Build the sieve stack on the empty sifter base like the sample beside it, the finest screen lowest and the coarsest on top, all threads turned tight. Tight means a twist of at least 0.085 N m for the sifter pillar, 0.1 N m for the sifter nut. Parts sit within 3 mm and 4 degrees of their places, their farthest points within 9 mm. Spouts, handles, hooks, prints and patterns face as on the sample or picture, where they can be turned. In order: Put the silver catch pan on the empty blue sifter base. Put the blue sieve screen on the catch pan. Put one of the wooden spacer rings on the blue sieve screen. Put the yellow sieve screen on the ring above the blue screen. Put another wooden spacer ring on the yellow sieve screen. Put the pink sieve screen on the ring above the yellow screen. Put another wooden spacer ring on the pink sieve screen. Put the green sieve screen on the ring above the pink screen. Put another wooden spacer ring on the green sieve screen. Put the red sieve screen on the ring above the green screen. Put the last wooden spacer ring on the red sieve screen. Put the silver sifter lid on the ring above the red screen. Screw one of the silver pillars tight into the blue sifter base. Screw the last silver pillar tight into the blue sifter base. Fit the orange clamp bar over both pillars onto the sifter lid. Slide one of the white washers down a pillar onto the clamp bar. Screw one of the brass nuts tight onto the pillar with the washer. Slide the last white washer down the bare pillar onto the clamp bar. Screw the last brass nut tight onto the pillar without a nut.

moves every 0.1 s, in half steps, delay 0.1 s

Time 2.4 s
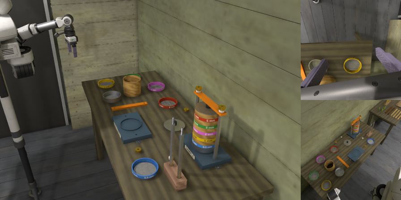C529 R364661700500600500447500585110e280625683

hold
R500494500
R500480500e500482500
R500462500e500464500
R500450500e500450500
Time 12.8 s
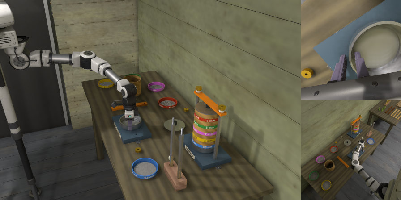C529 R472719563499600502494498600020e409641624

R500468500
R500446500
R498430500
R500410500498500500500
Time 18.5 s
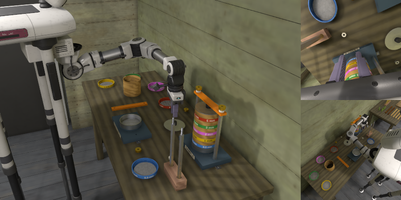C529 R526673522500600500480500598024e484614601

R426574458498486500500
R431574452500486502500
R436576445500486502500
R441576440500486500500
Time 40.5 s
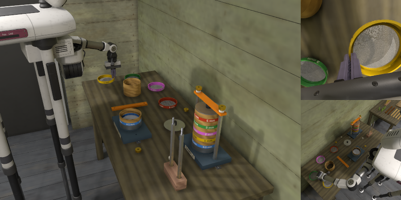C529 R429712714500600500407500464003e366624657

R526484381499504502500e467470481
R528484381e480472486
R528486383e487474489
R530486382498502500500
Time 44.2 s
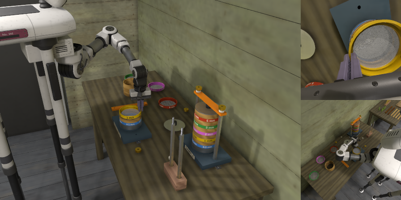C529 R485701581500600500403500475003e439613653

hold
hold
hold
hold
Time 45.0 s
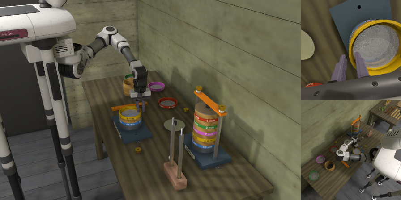C529 R485701581500600500403500475020e439613653

R498452546500500500504
R497468577500502500500
R496490599
R495502610500502500500
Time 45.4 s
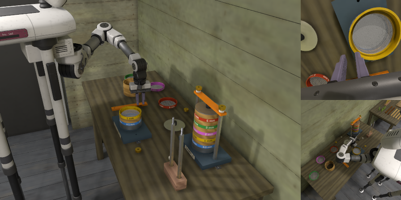C529 R485693590500600500403500476020e429608655

R495504612500502500500
R495504612500504500500
R495504612
R496504614
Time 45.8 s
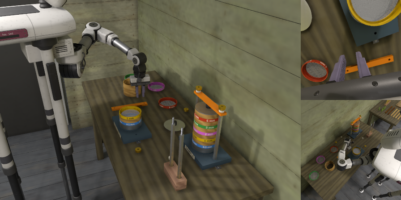C529 R484694612500600499403500477024e412609660

R496504614502502500500
R495504612502504500500
R495504612
R497504612500502500500
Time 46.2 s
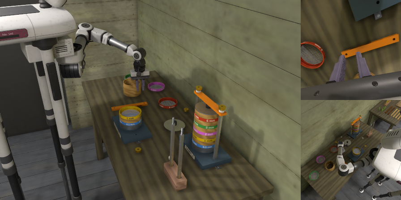C529 R482694635500600500402500479024e400611661

R498504613500502500500
R497504612
R495504612502502500500
R495504612502504500500
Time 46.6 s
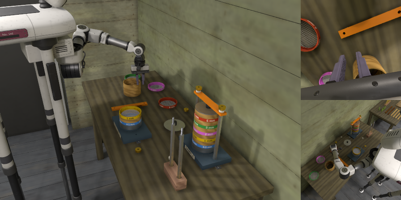C529 R481695657500600499402500481024e394614662

R495504612
R498504605500502500500
R499508593500502500500
R498516564
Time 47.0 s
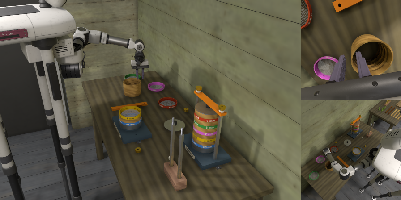C529 R480696680500600499402500483024e394617662

R498524535
R499520513
hold
hold
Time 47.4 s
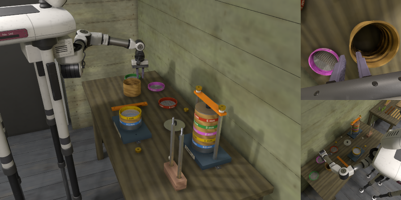C529 R479700689500600499401500484024e396621663

hold
R502510500
R502522500
R501534498
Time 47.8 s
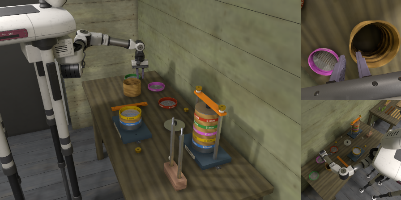C529 R480701689500600500401500483024e396621663

R501534498
R500534498
R500528500
R500516502
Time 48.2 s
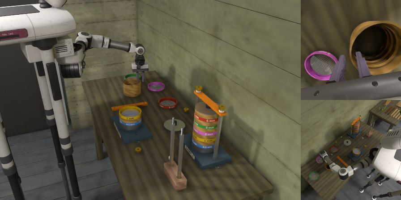C529 R480707688500600499401500483024e397625663

hold
R500500500
R500500498500500500476
hold
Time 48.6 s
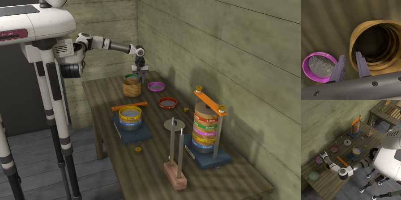C529 R480709688500600500401500484024e397626663

hold
hold
hold
hold
hold
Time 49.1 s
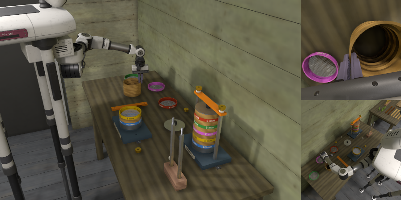C529 R480710688500600500401500484004e397626663

hold
R500498502
R500486502
R500470498
R500452484
R502442465
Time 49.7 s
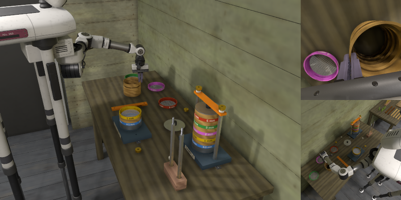C529 R480707688500600499401500483004e397624663

R503454434
R503474405
R503488388
R504488386
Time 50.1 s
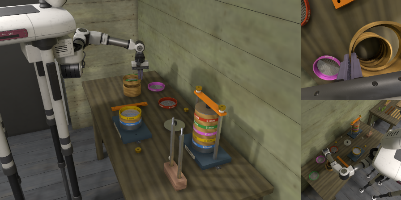C529 R480698676500600500401500483004e394618662

R505488388
R505488388
R505490388
R504490386
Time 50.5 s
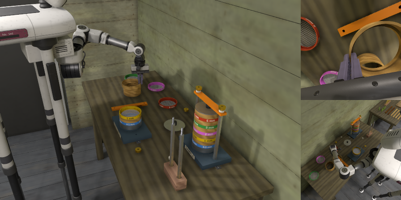C529 R482696654500600500401500483004e395613662

R505490388
R505488388
R505488388
R503488388
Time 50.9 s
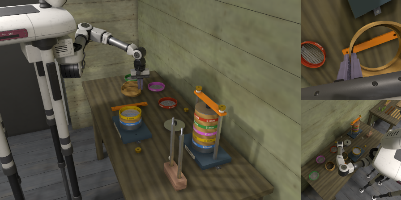C529 R483693631500600500401500483004e401610661

R503488388
R505488388
R504490386e578496484
R504490386e582498481
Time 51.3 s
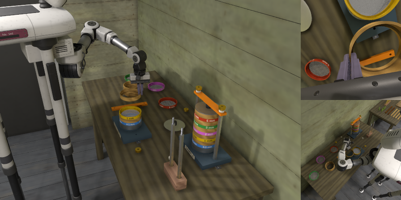C529 R484691609500600500401500483004e413607659

R505488390
R505490398
R502504421
R502520448499502502500
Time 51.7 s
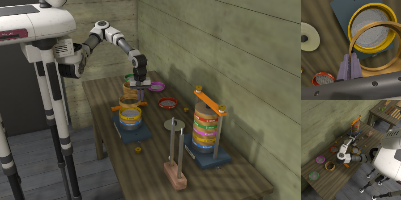C529 R485689587500600500401500483004e431606654

R500524475
R500518492
R500514500
R500512502
